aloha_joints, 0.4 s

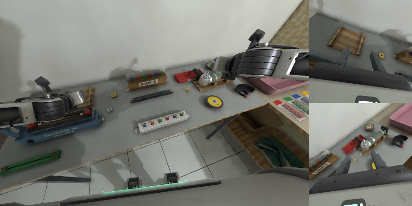R joints 114 73 -122 133 32 -74 -87, 474 -329 263, 78 -27 -57, -34 -94 0, 60. L joints 96 68 -127 127 12 -69 -72, 474 329 154, 77 27 -57, 33 -94 0, 60. Torso joints 431. Base. Head -6 52. Camera 115 -8 517, 61 -6 -79, -10 -99 0
[1.674, 1.178, -2.213, 2.213, 0.203, -1.210, -1.259, 0.55, 1.995, 1.278, -2.131, 2.327, 0.562, -1.286, -1.526, 0.55, 0.431, 0.000, 0.000, 0.000, -0.104, 0.908]

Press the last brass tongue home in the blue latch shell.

done
